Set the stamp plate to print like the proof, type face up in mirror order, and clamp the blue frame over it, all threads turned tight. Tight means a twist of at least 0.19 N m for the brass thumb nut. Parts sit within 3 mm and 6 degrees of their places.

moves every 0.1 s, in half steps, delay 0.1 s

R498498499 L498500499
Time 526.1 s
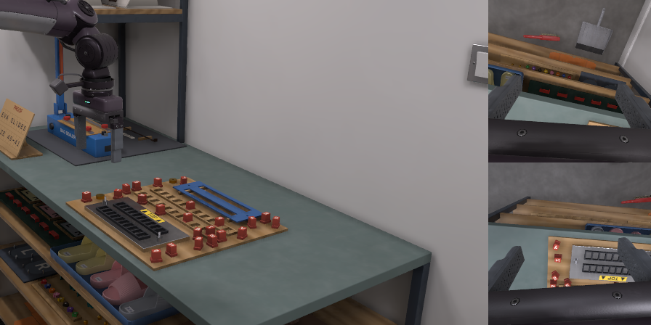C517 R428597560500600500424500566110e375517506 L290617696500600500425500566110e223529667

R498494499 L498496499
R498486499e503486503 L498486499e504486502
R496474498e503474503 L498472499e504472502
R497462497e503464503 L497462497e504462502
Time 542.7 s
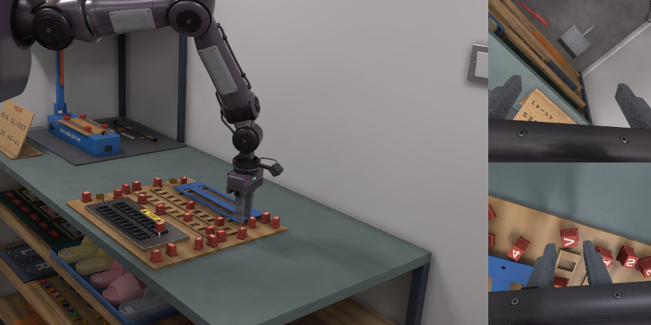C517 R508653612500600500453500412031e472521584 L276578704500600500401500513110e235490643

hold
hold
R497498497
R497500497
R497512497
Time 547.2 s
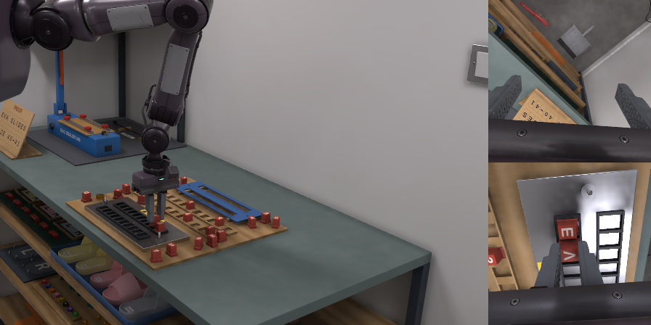C517 R452655612500600500423500437019e472519581 L276578704500600500401500513110e235490643

R499508499
R500508497
R497508497
R497506497
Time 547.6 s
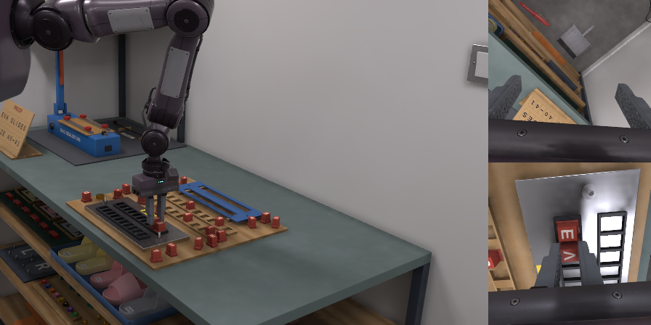C517 R452657612501600499423500437019e472521582 L276578704500600500401500513110e235490643

R499502499
hold
hold
R499498499500500500512
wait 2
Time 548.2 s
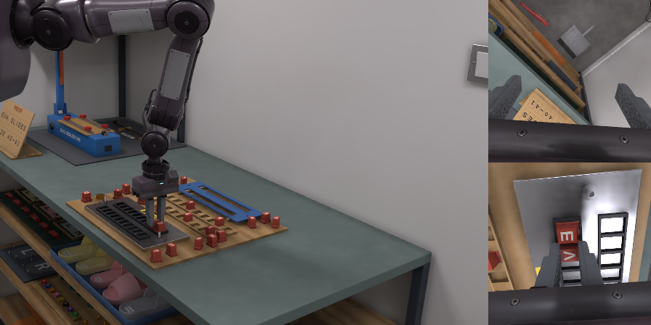C517 R452658612501600499423500437019e472521582 L276578704500600500401500513110e235490643

hold
hold
hold
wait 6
R499476496
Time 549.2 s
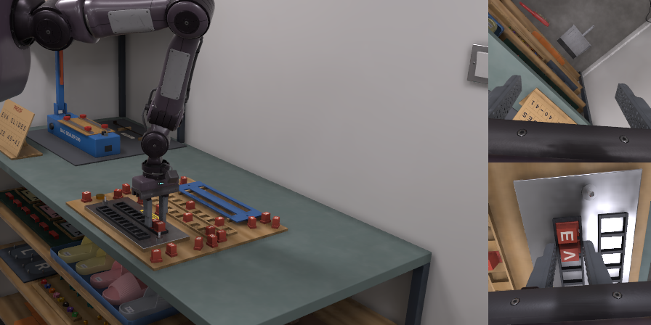C517 R452658612501600499423500437031e472521582 L276578704500600500401500513110e235490643

R499456499500502500500
R494460511500510500500
R487476528500520500500
R480490553500534500500
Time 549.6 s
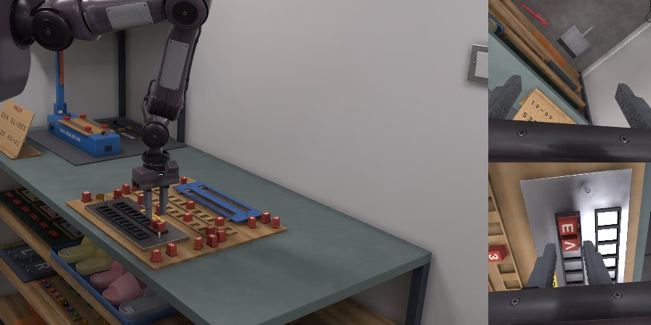C517 R452652612501600499422500438031e471516581 L276578704500600500401500513110e235490643

R474498579501546501500
R469500594500552500500
R467500601500554500500
R462498605500554500500
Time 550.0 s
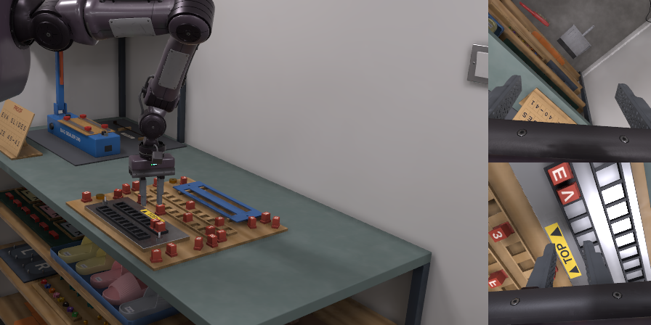C517 R447650626500600499407500463031e473527584 L276578704500600500401500513110e235490643

R462498603500552500500
R466498597501552499500
R471500585501550499500
R478506560500540500500
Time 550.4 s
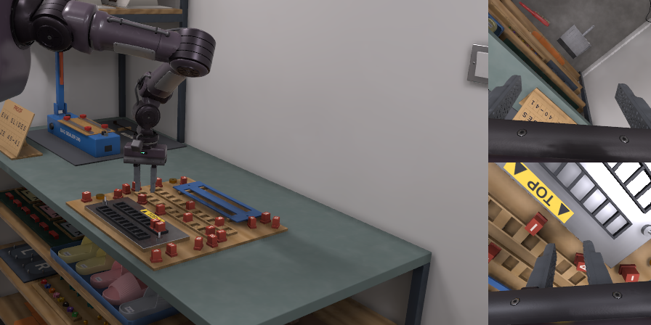C517 R438650652500600500400500508031e472547596 L276578704500600500401500513110e235490643

R487512533500526500500
R495518512500512500500
R499520501
R500514497
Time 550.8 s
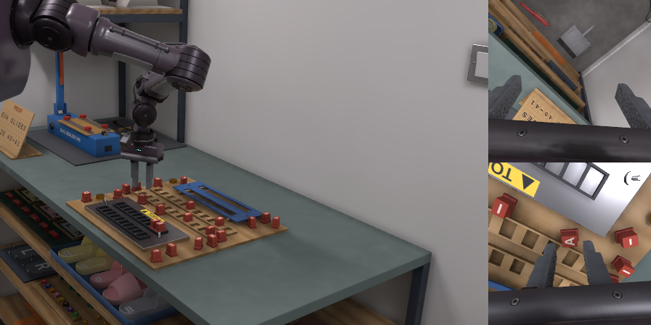C517 R435652662500600499404500529031e470555603 L276578704500600500401500513110e235490643

R500504497501500499500
hold
R499498499
R499500499
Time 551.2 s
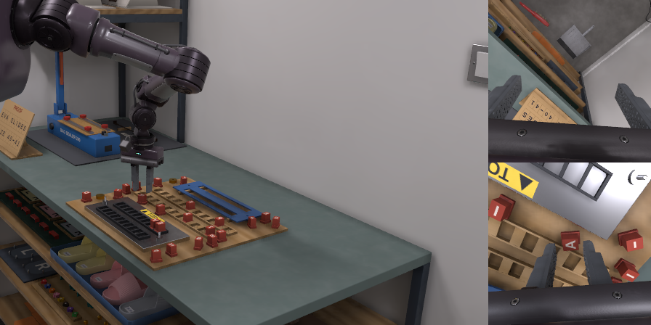C517 R435654662500600500404500530031e469556603 L276578704500600500401500513110e235490643

R496512498
R497526497e496508511
R499528499
R500520500
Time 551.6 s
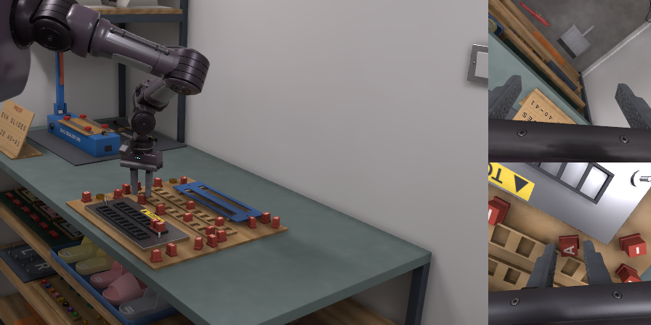C517 R435658662500600500404500530031e469557604 L276578704500600500401500513110e235490643

R500510497
hold
hold
hold
R499500499500500500469
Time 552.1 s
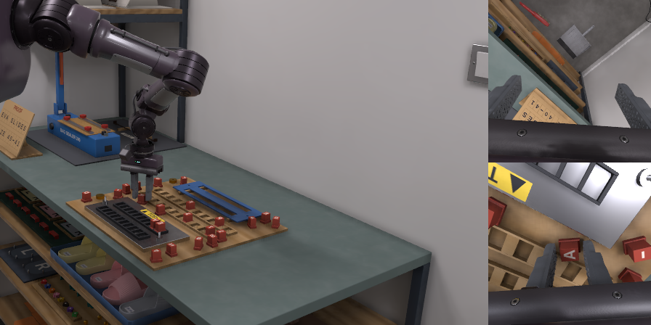C517 R435660662500600500404500530031e469558604 L276578704500600500401500513110e235490643

hold
hold
hold
hold
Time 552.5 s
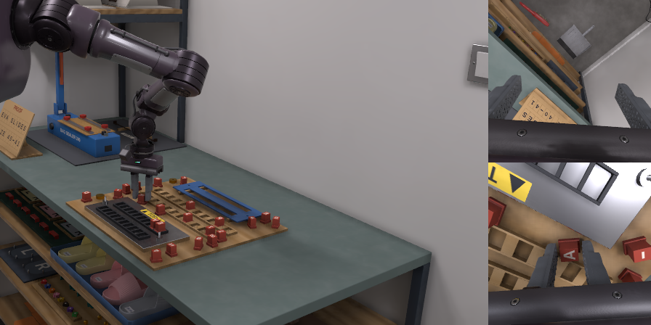C517 R435661662500600500404500530021e469558604 L276578704500600500401500513110e235490643

hold
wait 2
R499470499
R499444496500498500500
R505440482499488501500
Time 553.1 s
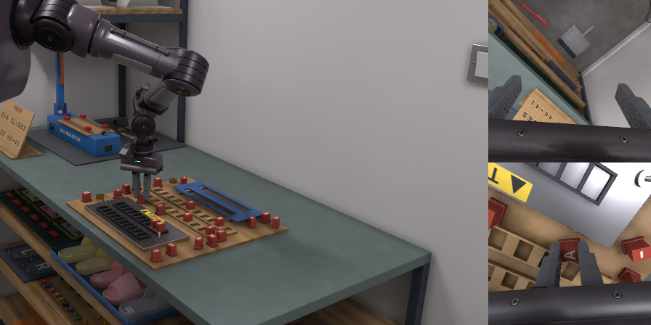C517 R435658662500600500404500529019e469557604 L276578704500600500401500513110e235490643

R509446462499476501500
R518462433500458500500
R527482404500442500500
R533492383500434500500
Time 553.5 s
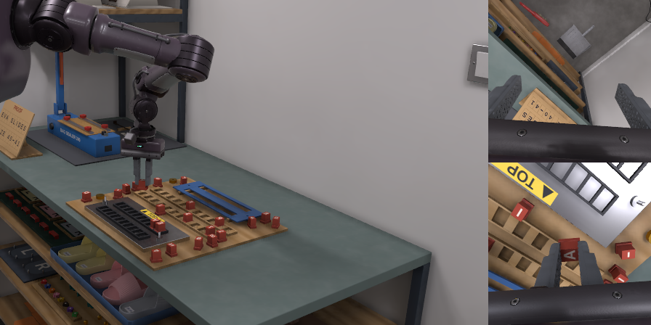C517 R437647654500600499401500511019e472547597 L276578704500600500401500513110e235490643

R533496375500432500500
R531498382501434501500
R528500395501438501500
R522506425500450500500
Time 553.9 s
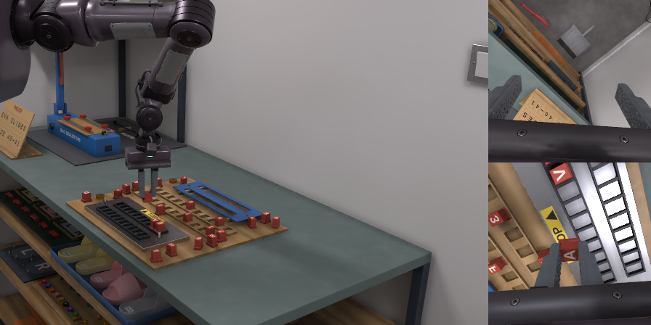C517 R445646627500600500408500461019e472523582 L276578704500600500401500513110e235490643

R513516454500466500500
R506526479500482500500
R502530493
R499528499
